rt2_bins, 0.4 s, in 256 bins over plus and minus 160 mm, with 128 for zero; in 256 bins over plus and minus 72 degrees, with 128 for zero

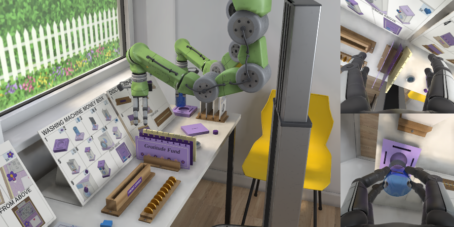R 377 -487 110, 2 -1 -100, 1 100 -1, 29, tips 19 -21 145, 18 24 145, -18 30 146, -18 -30 146. L 483 61 201, 0 0 -100, 18 -98 0, 126, tips 18 74 147, 18 -74 147, -18 -74 147, -18 74 147. Base. Camera 157 1512 812, 13 -92 -38, -99 -14 -1

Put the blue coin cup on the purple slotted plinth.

0 118 131 126 128 128 128 226 128 128 128 128 128 128 128 128 128 128 128 128 128 128 128 128 128 128 0 128 128 128 128 128 128 128 128 128 128 128 128 128 128 128
